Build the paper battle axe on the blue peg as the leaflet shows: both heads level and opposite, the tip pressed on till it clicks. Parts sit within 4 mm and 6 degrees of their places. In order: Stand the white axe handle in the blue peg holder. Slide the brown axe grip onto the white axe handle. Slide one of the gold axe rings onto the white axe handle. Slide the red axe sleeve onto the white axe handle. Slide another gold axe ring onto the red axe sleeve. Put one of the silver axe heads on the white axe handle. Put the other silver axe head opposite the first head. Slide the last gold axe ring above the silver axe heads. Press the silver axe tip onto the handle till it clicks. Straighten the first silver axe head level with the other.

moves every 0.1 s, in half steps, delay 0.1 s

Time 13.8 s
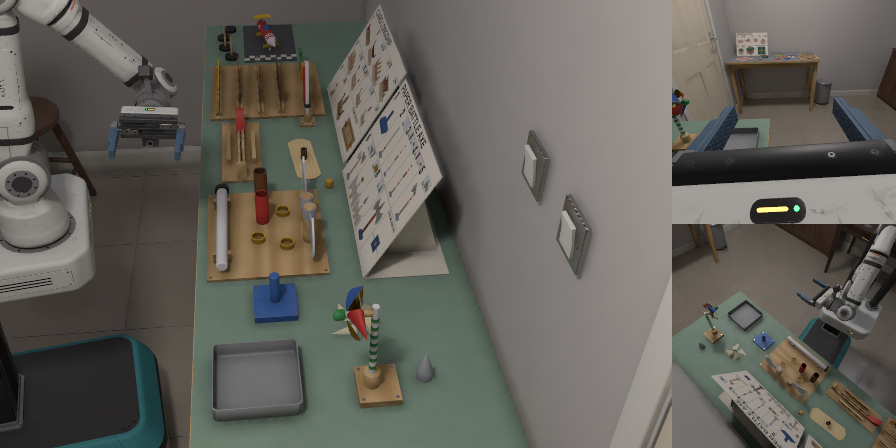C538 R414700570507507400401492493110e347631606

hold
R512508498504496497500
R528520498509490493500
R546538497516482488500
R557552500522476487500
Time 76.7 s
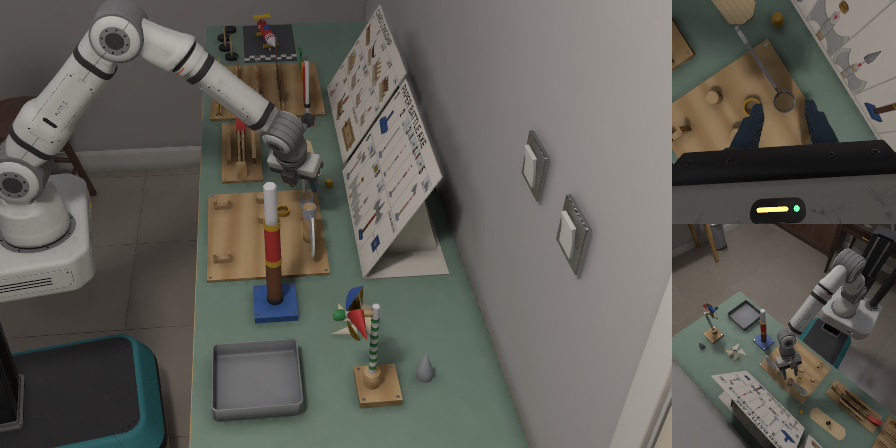C538 R488762632517588544593500463046e403654605

R506546513
R504534512
R503526510500500500482
R503516506
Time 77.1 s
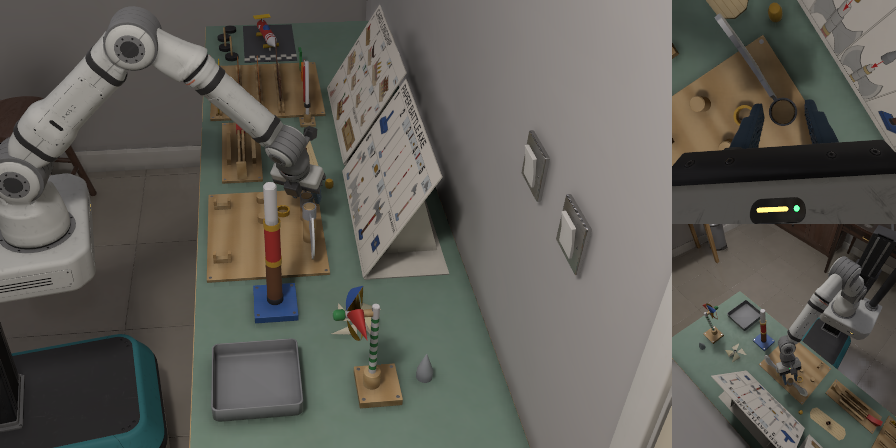C538 R489772635518588544593500463046e408658606

R500508502
hold
hold
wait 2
R502476500
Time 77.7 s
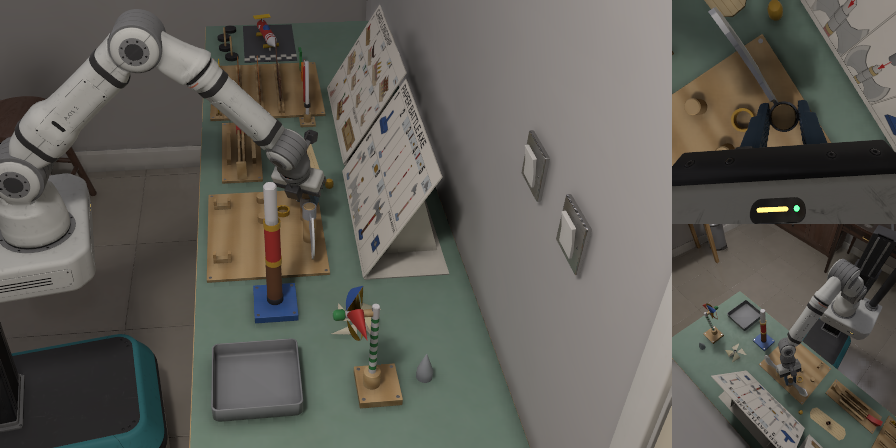C538 R489774636518588544593500463031e409659607

R500454500
R500438498
R499432496
R496420484
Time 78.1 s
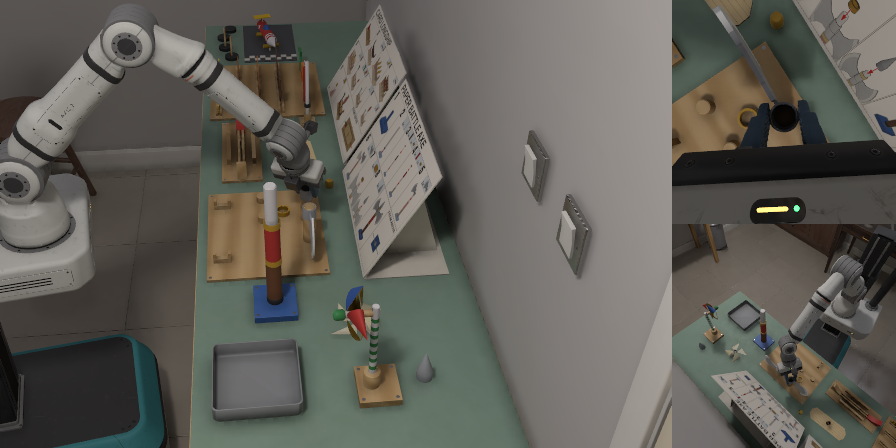C538 R489766636518588544593499463031e406656606

R490408469500496502500
R481408450501492504500
R475416437501490506500
R469424428501488508500
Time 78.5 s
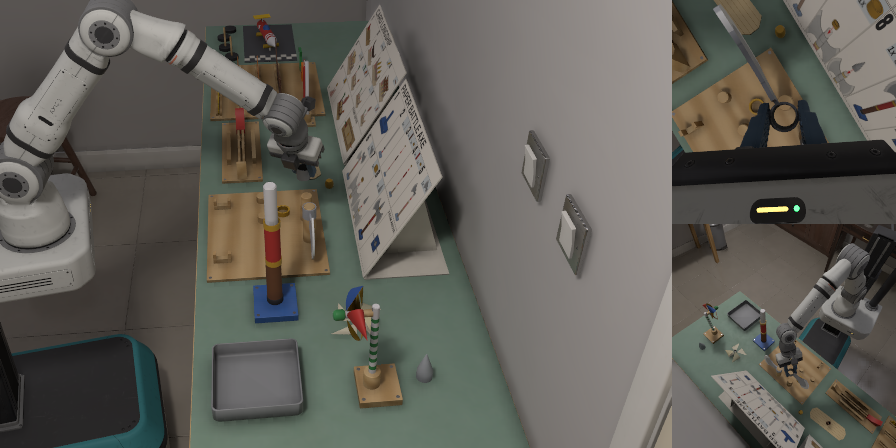C538 R487748630515588544594501466031e397649603

R463432422501486510500
R460438417503486508500
R458440415505486507500
R462442415
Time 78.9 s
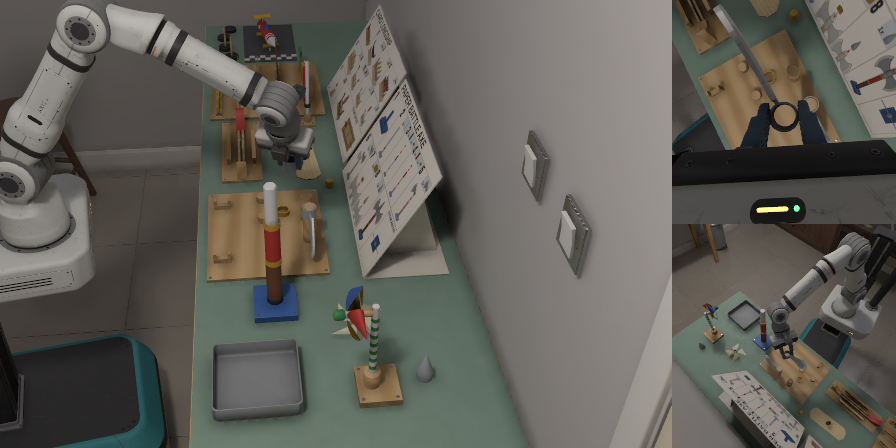C538 R480733613507588547597506475031e390645597

R466442414502496502500
R467444412500502498500
R471442409499508496500
R471444411499512494500
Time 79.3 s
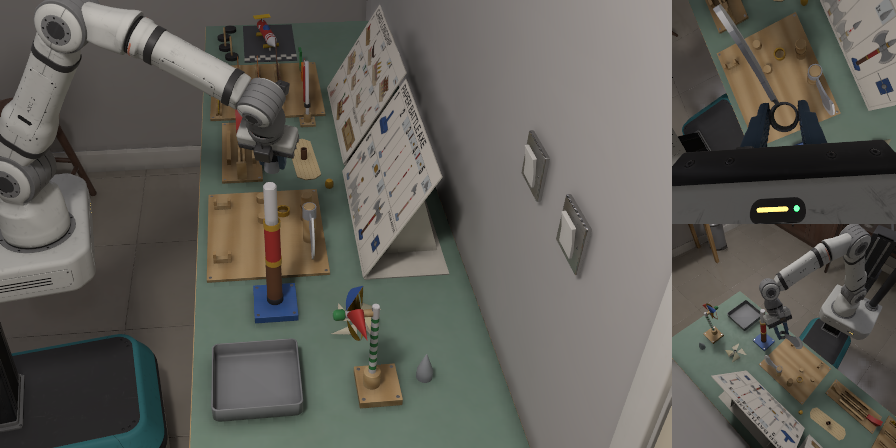C538 R472721595504587548597508478031e383642591

R471444411497514492500
R466444414495516493500
R461444423495514495500
R461454441497510496500
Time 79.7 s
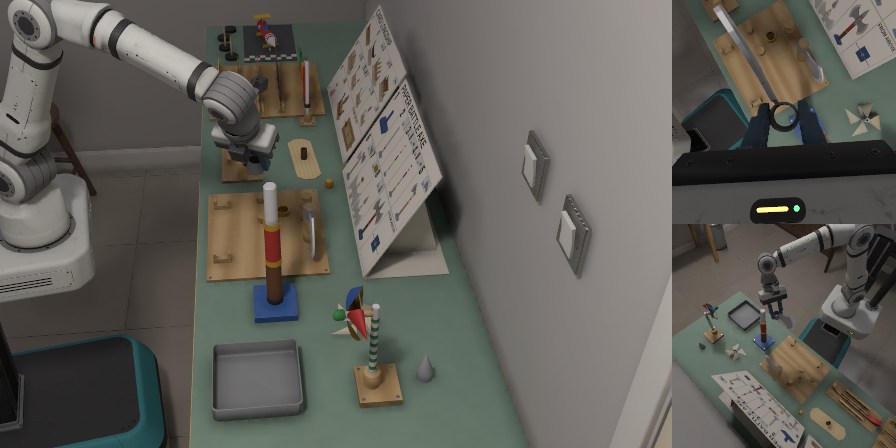C538 R466710578512588546595503469031e374638587

R470466460498506498500
R483484480
R495494493
R500500500
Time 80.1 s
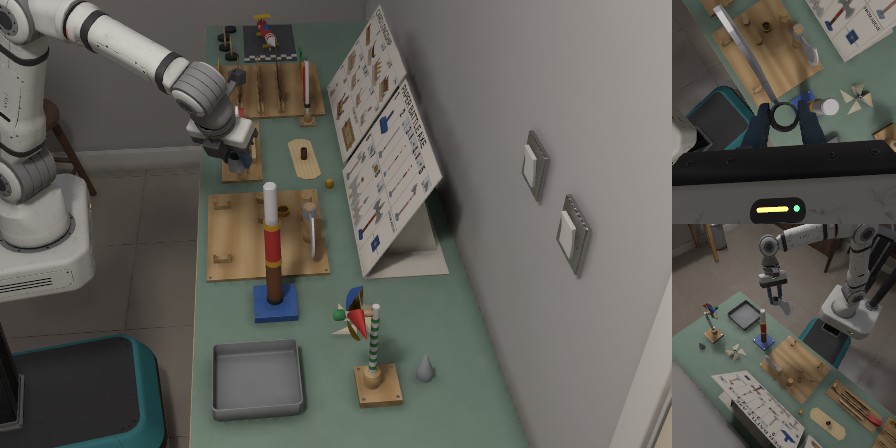C538 R459701567518588544593500463031e368636587

hold
hold
hold
R520500495500498500500
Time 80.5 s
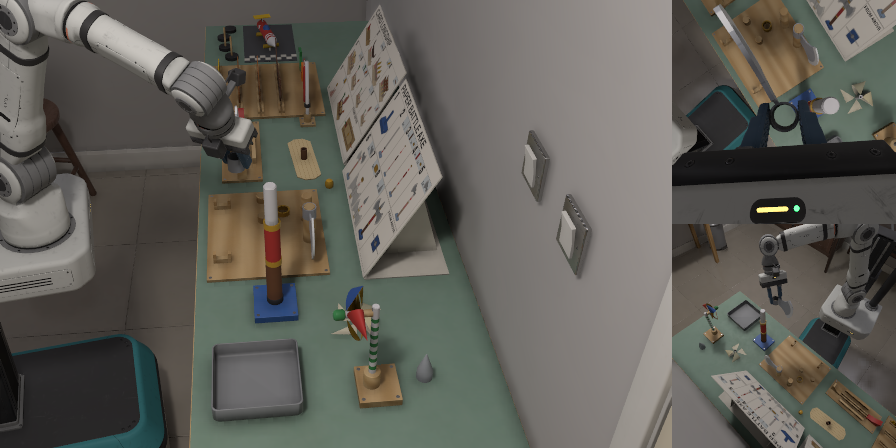C538 R459701567517588544593500463031e368636587

R539502490500494500500
R557504486500492502500
R561506485500492500500
R551510487
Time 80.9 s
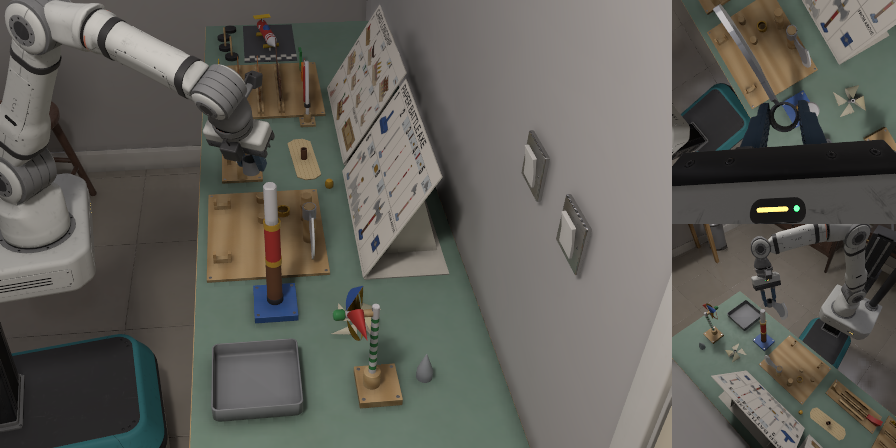C538 R467702564515588544594501467031e375639583

R535516491500498500500
R520518495
R508520499
R502520500
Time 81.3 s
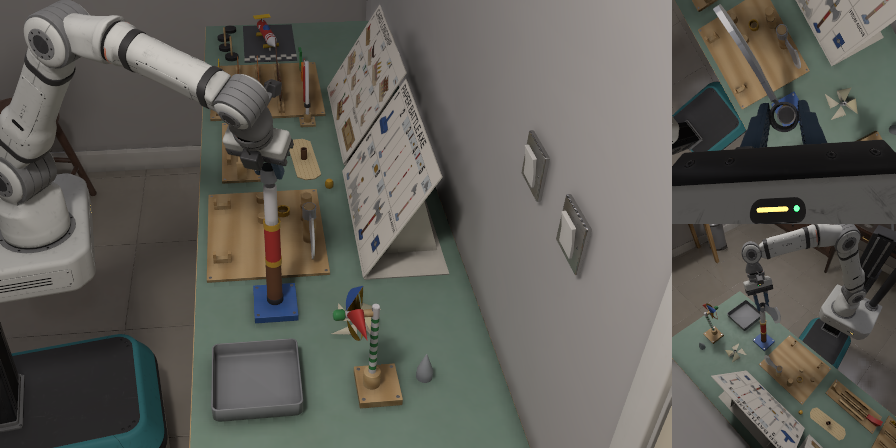C538 R474705563514589544595501469031e383644580

R500522500
R500530500
R500542500
R500560500
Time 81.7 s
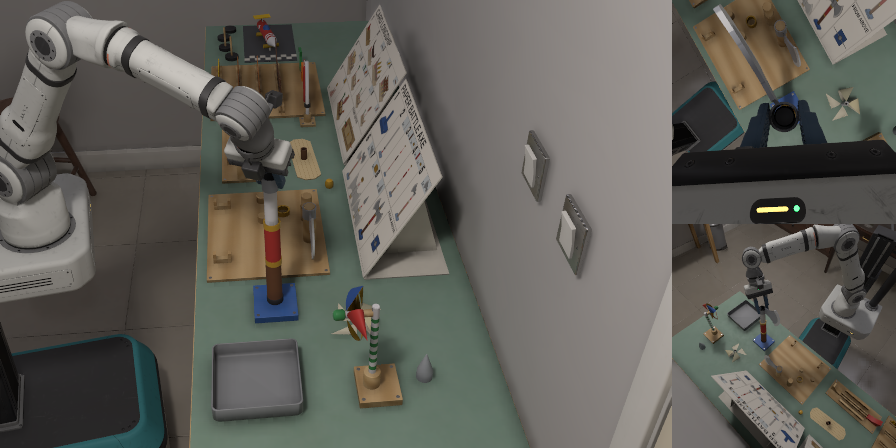C538 R474710563514588544595501469031e384644579

R500572500
R500566500
R498550502
R498534502
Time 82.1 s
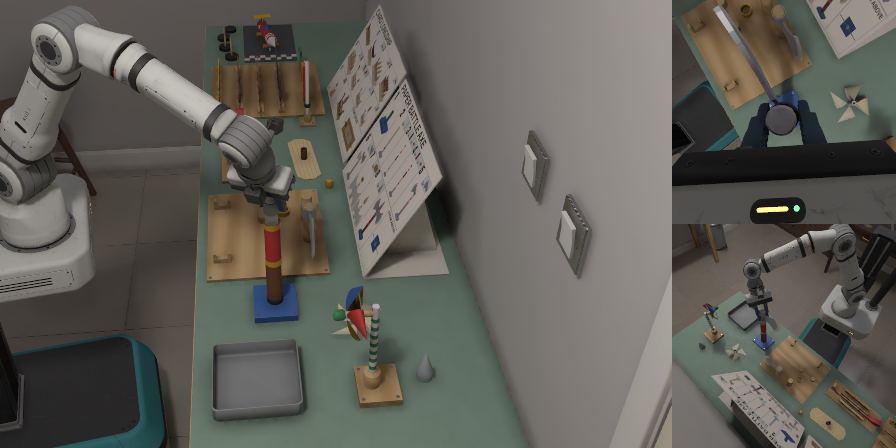C538 R474725563514588545595501469031e386646578

R500522502500500500516
R500510500
hold
hold
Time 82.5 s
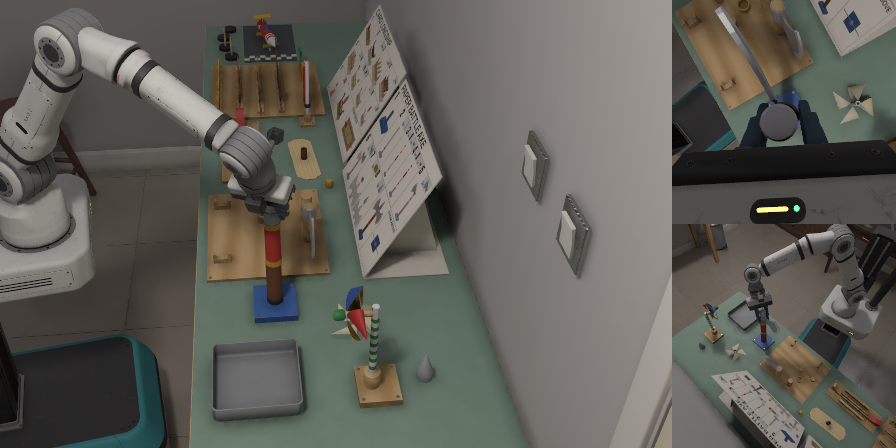C538 R474729563514588545595501469037e387647578

hold
hold
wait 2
R497472490
R493444479
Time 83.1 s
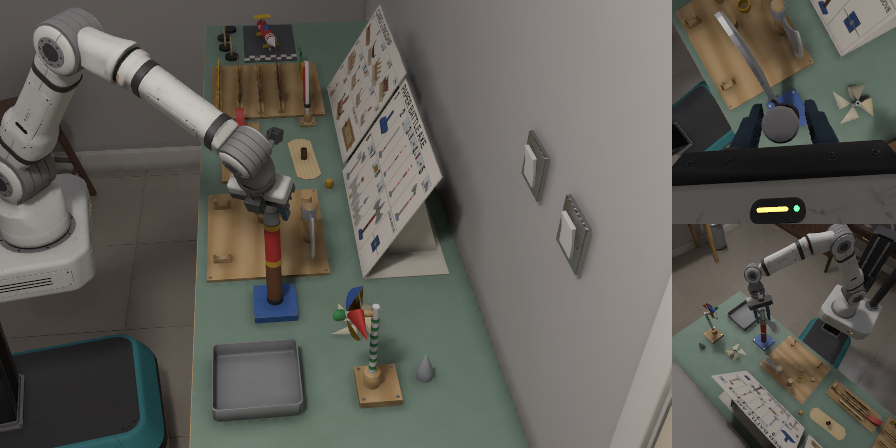C538 R474729563514588545595501469047e387647578

R489420467499504496500
R489414463501510494500
R487420467505518489500
R489436477506526485500
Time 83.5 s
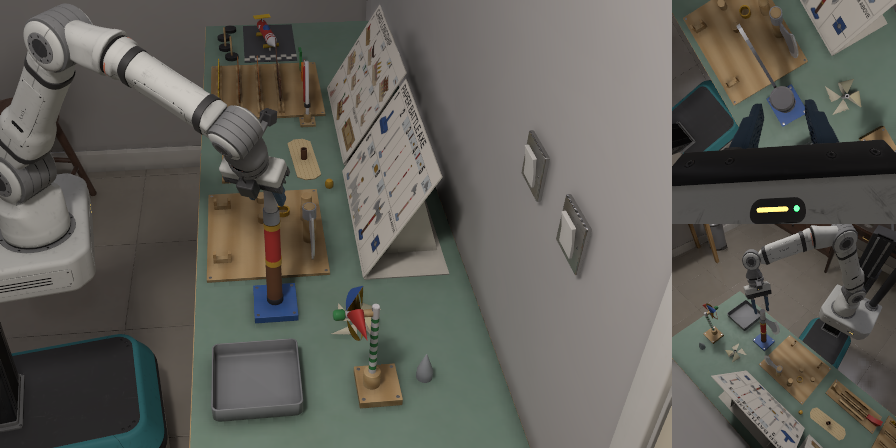C538 R472714557518588544594499466047e383644577

R491452495507532481500
R495462511509532479500
R500472528509532479500
R504478542511532478500
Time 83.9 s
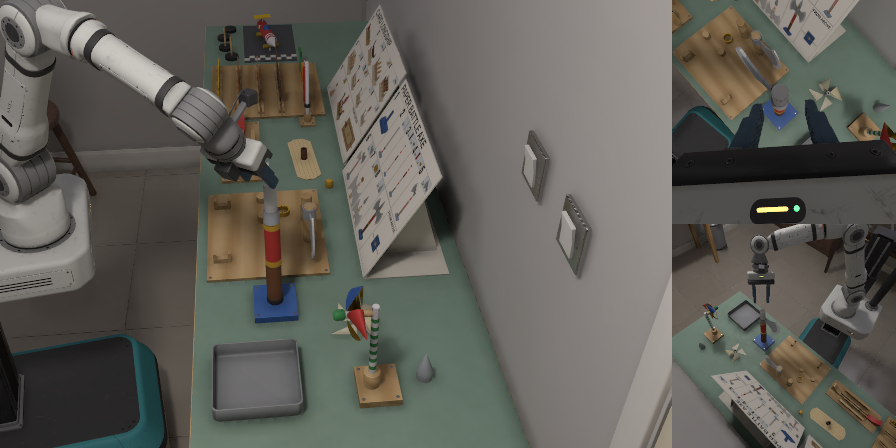C538 R470703555538582543584489446047e372639581

R506484560511532480500
R508490572514530482500
R508500584516532484500
R507508592516532484500
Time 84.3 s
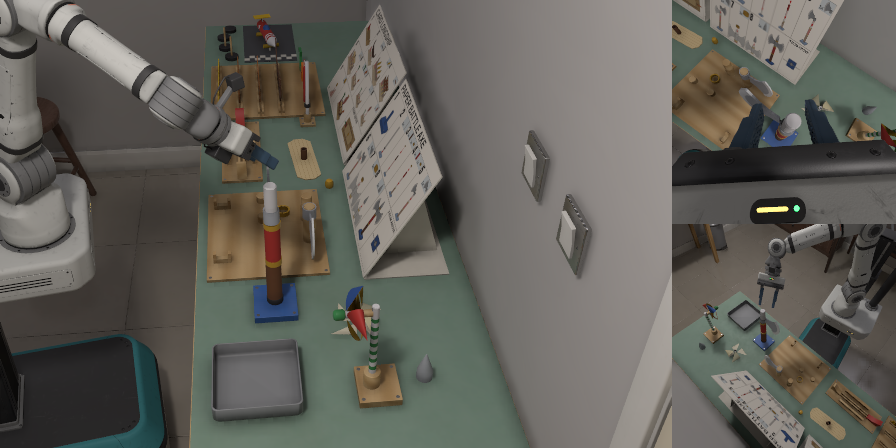C538 R472699565557573539569484430047e360633591

R506516600516532488500
R507524604517532492500
R510534602518534495500
R514542597518534499500
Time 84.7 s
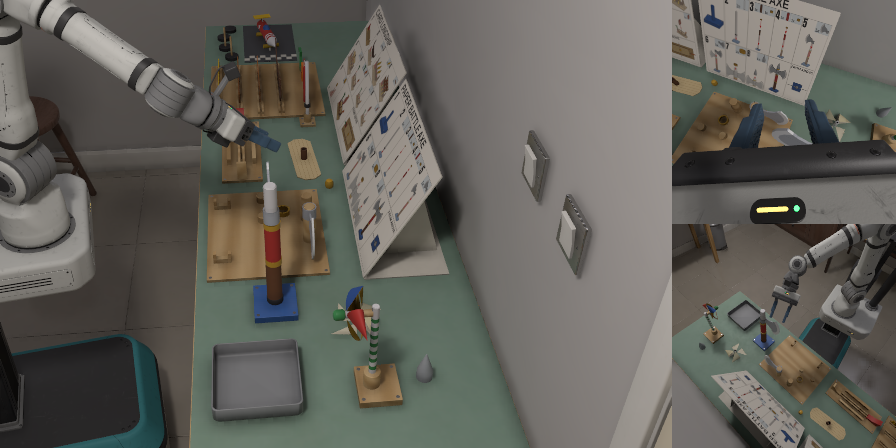C538 R473702585572562531549487414047e349631600

R521550588517534504500
R529556577513534508500
R537560561512536510500
R545560548510536511500
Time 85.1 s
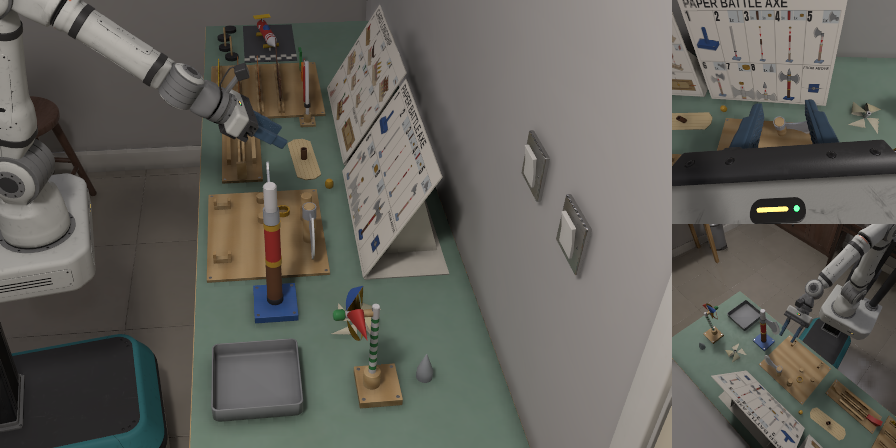C538 R478713607578560518522500403047e351631602

R549562535508536511500
R546564528506536511500
R541566518504536514500
R536566509502536514500
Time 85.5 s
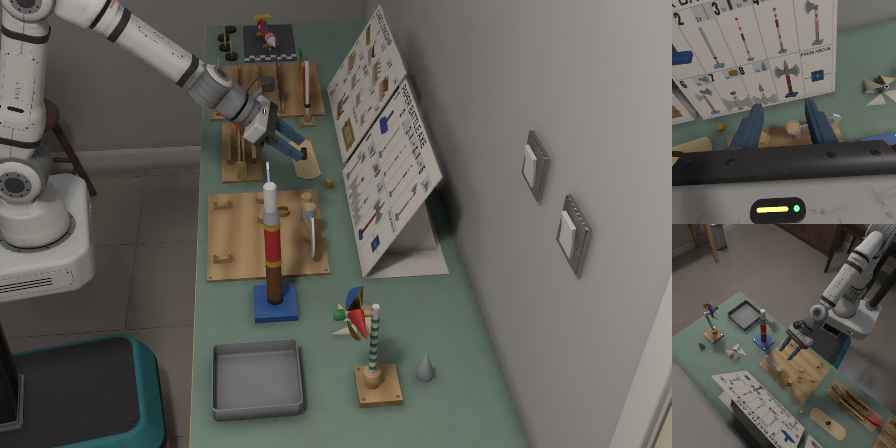C538 R488726615576565501495506400047e367635606

R527566502502538514500
R516566500500538514500
R500562500500536514500
R484558498498534514500
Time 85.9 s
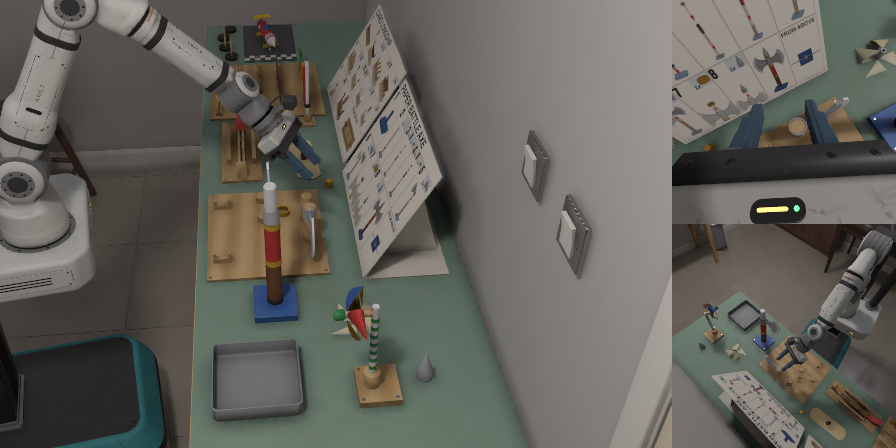C538 R493741616566573482468506406047e382641612

R473544498498528512500
R470528500497520510500
R480514501499510506500
hold
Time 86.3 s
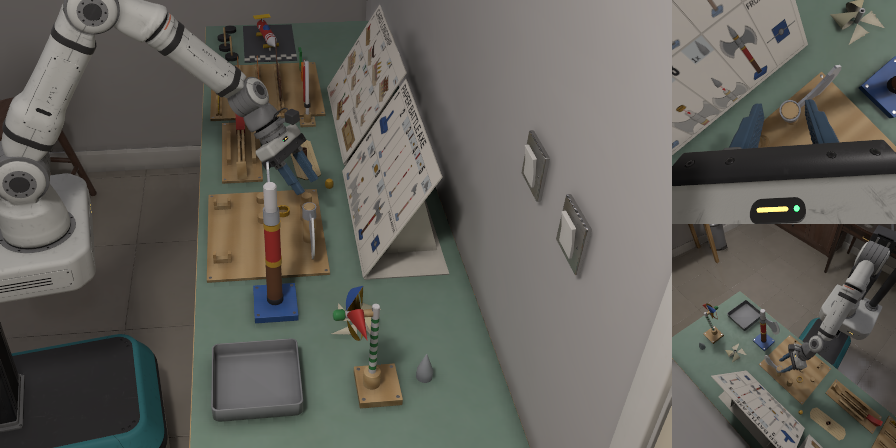C538 R490750616555578470450501413047e388644616

hold
R500498500
hold
hold
R505520495
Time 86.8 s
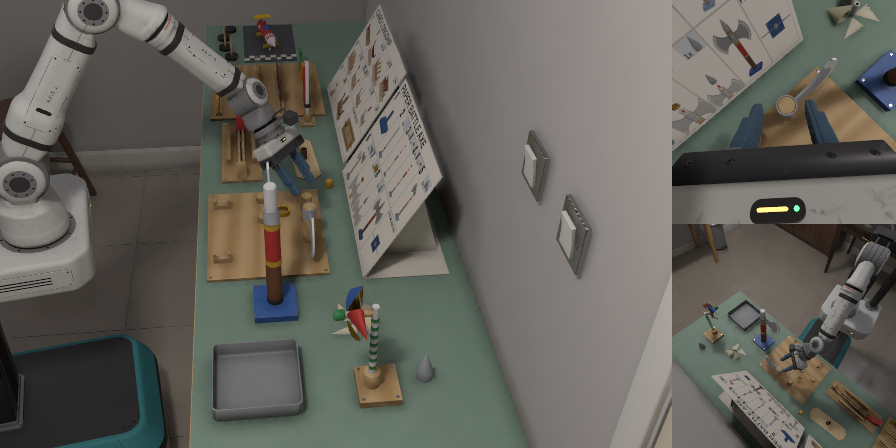C538 R488751616552579468448500415047e388644617

R513540490
R516548488498500500500
R515542490
R509534491
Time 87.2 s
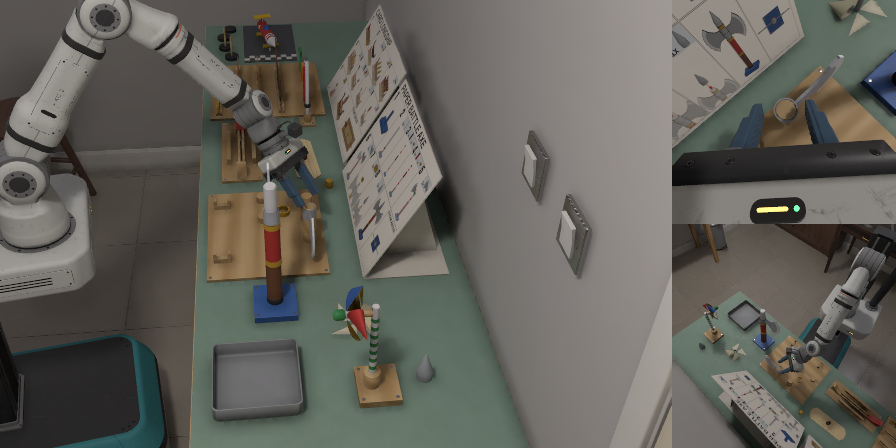C538 R491759615552579467448499415047e393648617

R507526493500500500481
R505516495
hold
hold
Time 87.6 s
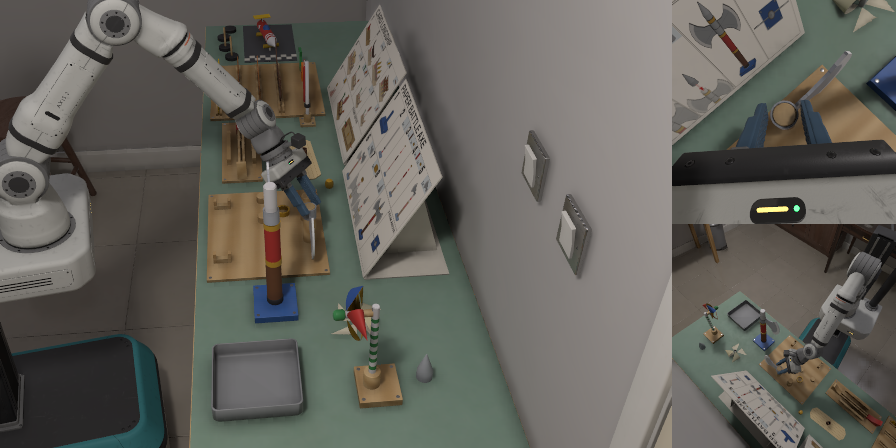C538 R492764613552579467448499415037e398651617

hold
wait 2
R498476500
R498452500
R498436498
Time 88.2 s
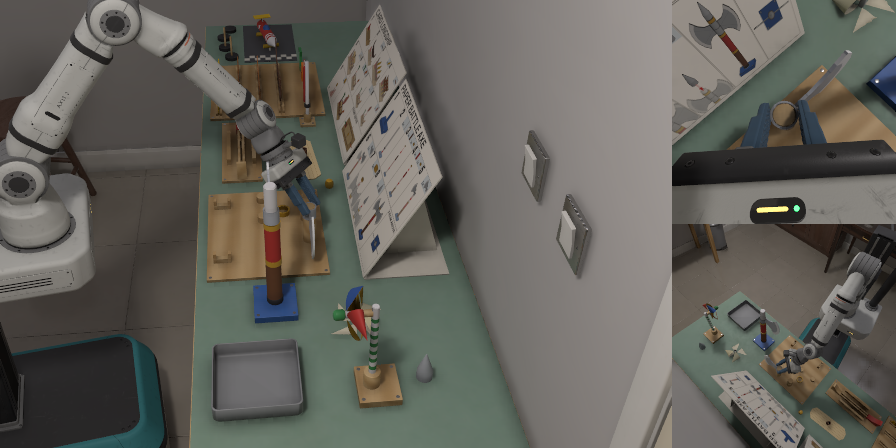C538 R492762613552579467448499415031e397650617

R499430494
R497416480500500498500
R495402464
R491398451498502500500
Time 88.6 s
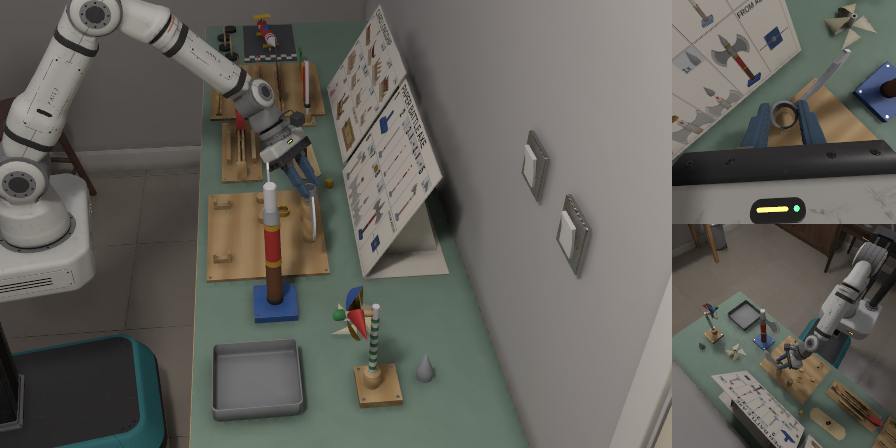C538 R492747612553578467448499415031e388644614

R488400445
R488402441
R487404437
R490410431500500502500
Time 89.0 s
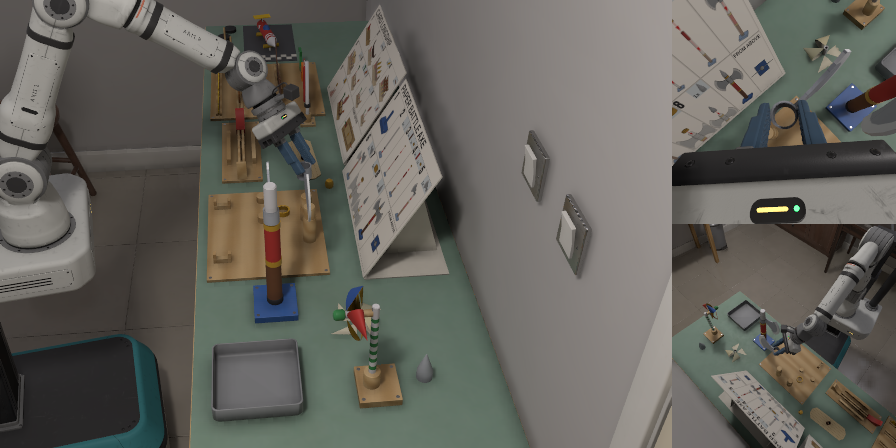C538 R489726601552578466447499415031e376638608

R491414424
R489418423
R487422425502500500500
R486434443
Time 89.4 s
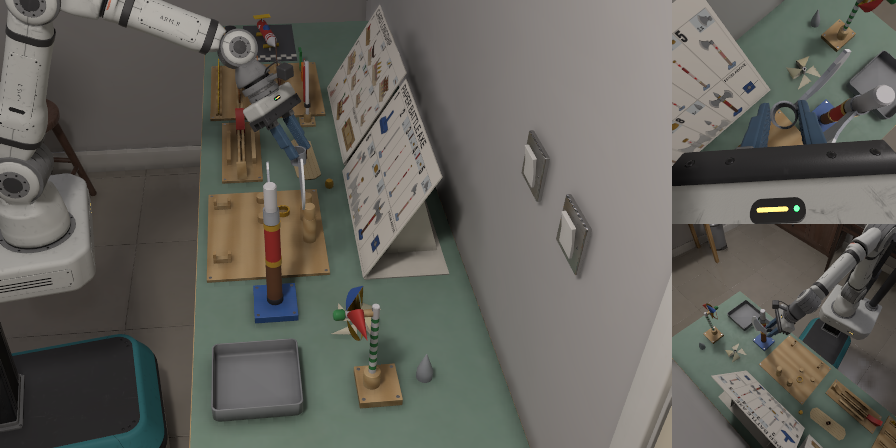C538 R487707585552579467447499415031e367634604

R486450462502500498500
R490472483
hold
hold
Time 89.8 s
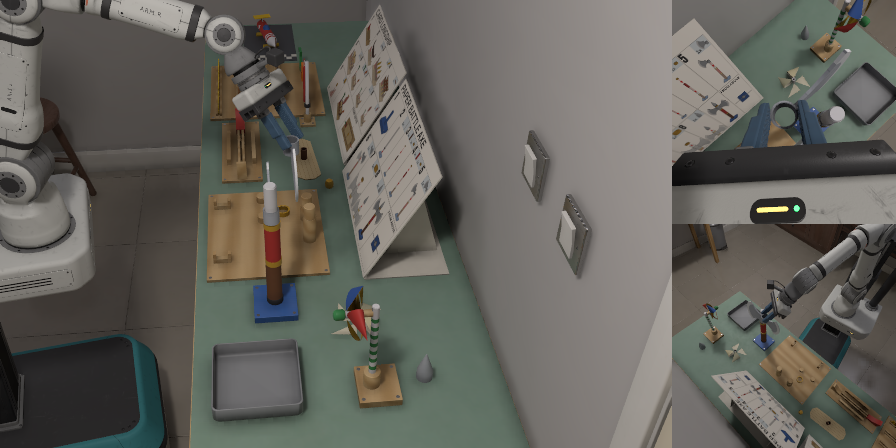C538 R484696576553579468447501415031e362633602

hold
R487500478
R473500451500502502500
R462502433
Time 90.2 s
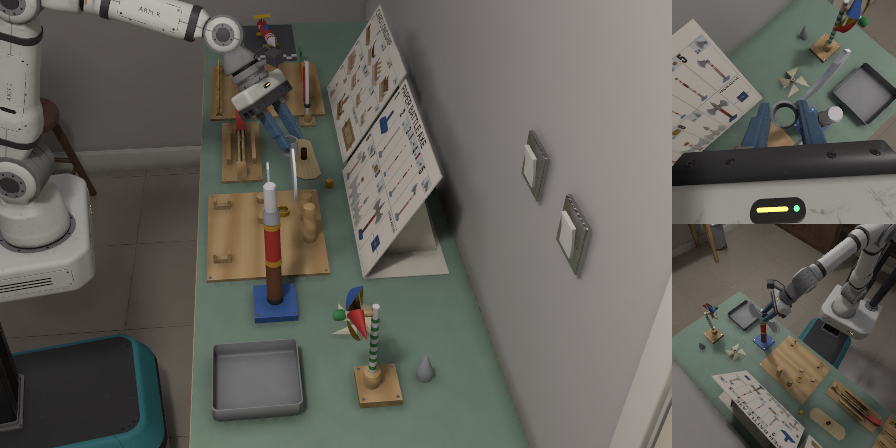C538 R483697575553579468447501415031e361633601

R462506431500502502500
R472520447
R484530470
R494532489
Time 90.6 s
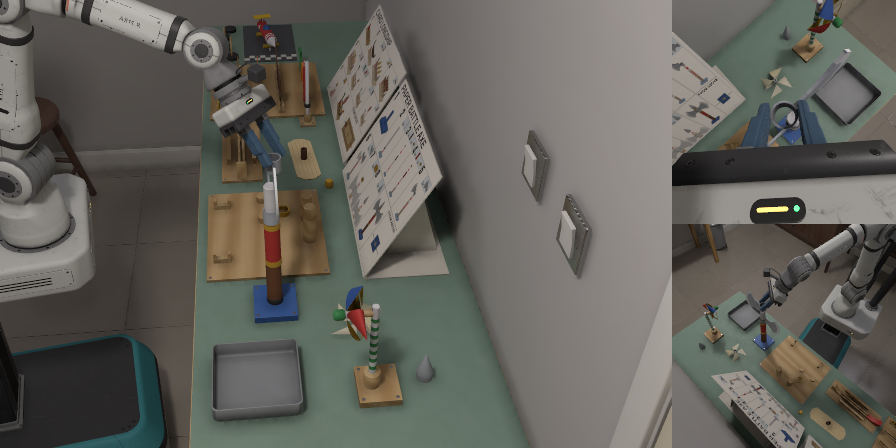C538 R477698563551580468446500416031e357632599

R497524496
R498522498
R500524498
R500534498
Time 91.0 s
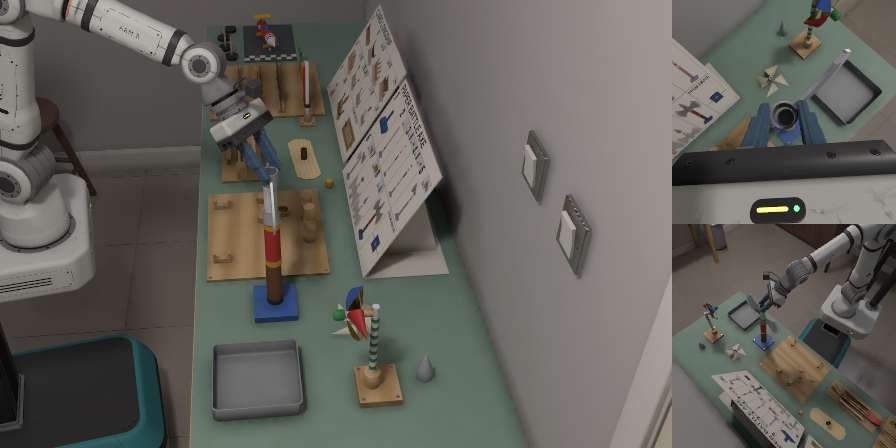C538 R475704560551580468446500416031e357632599

R500546498
R502550498
R502550498
R499538496
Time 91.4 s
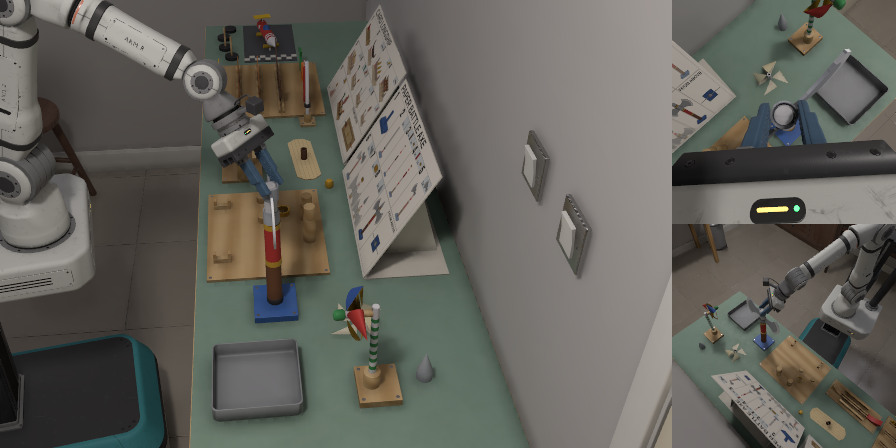C538 R475713559551580467446500416031e360633598

R499524496500500500516
R500510498
hold
hold
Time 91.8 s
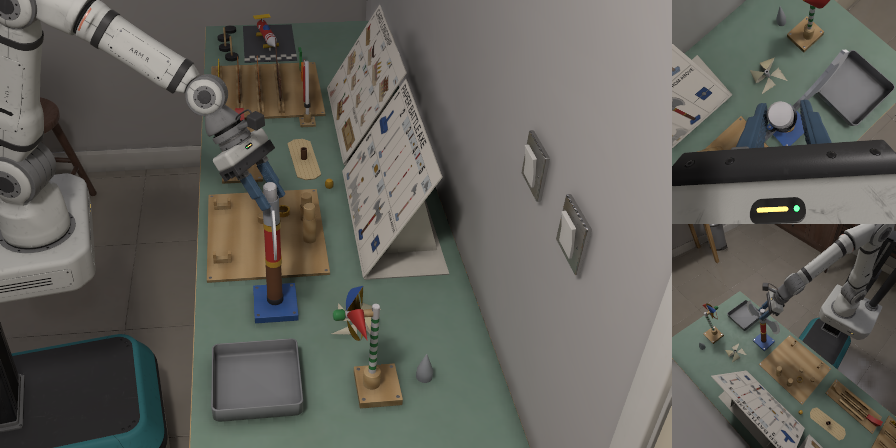C538 R475719559551580467446500416041e363633598

hold
hold
hold
hold
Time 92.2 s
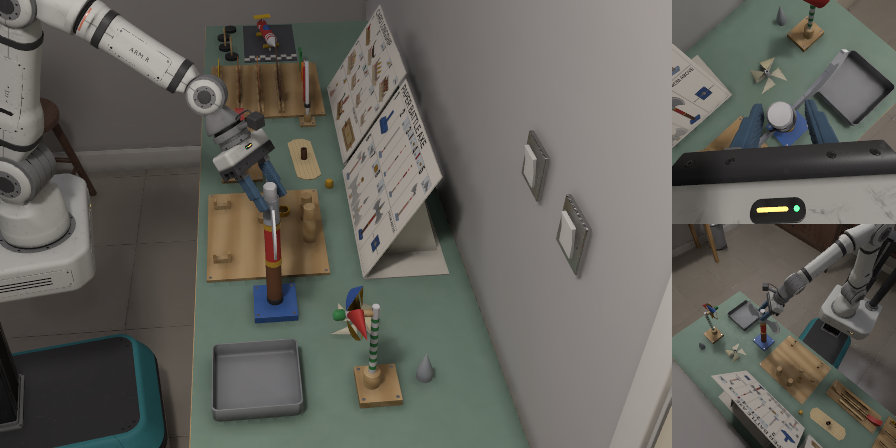C538 R475719559551580467446500416047e363633598

R489474508
R478448515
R465430525
R463430536500498500500
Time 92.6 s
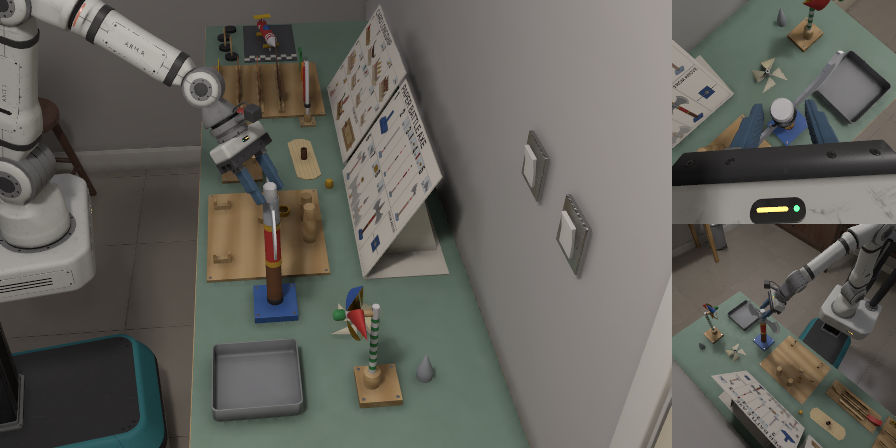C538 R473714560551579467446500416047e358632599

R464444558500490500500
R463466582500484502500
R469498597498478502500
R478522602496472503500
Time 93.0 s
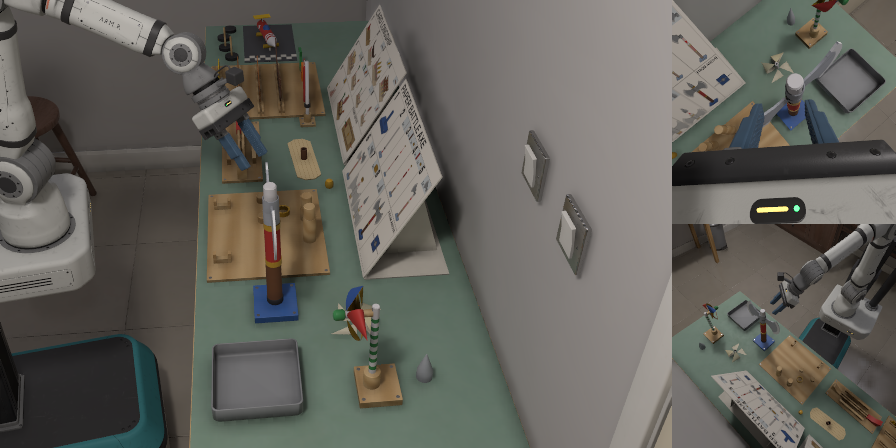C538 R465702572553580470452500413047e345631602

R488546597494468503500
R497562589494466501500
R510578581494466501500
R519584574494466501503
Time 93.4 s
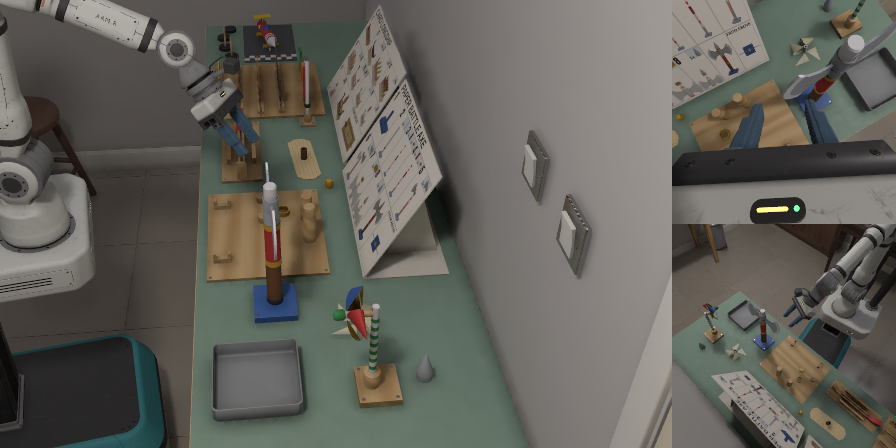C538 R462710593557579479472495404047e341631603

R527588565494466501500
R533590558496464499500
R536594553498464498500
R536594551500466500500
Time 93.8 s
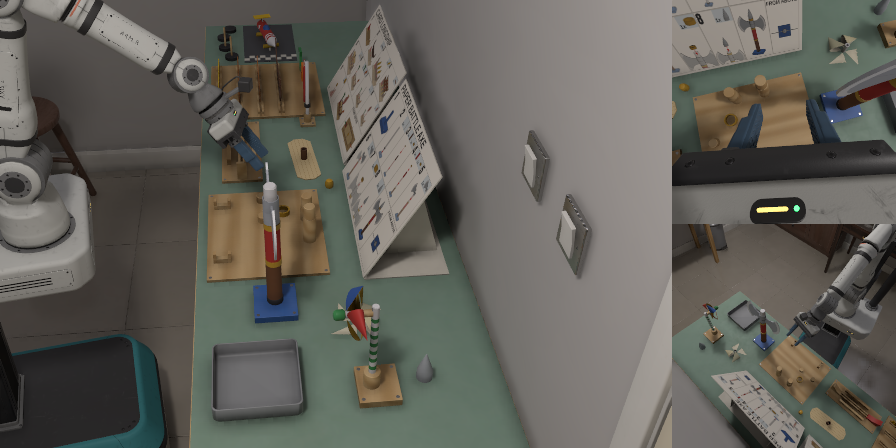C538 R468729607561579490496491401050e354632605

R532594552500466500500
R526592553502466500500
R516588552504468501500
R509580551507470503500
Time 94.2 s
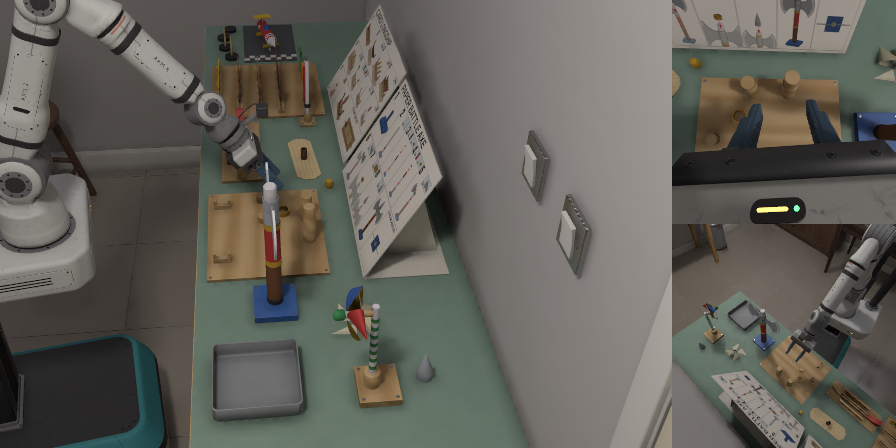C538 R474746616562579503518490402050e373636607

R500578555508470503500
R489580562509468505500
R480570561509470505500
R479550551508476503500
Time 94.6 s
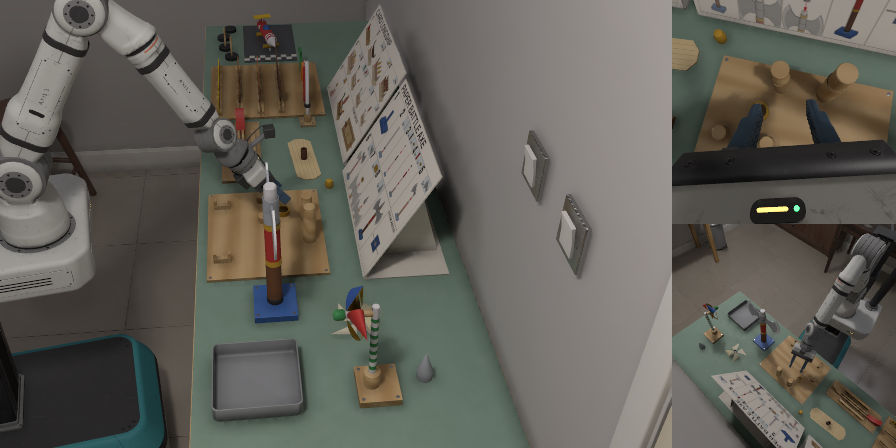C538 R475766630556579523542496410050e388643609

R481528535504486501500
R490512516502494502500
hold
hold
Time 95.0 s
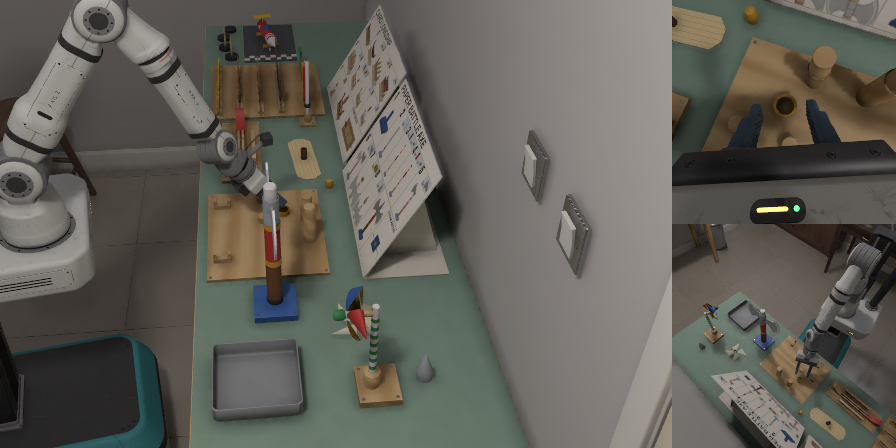C538 R471773638552579532553500415050e393647611

hold
R507516503500500498500
R513532506
R516540510498500498500
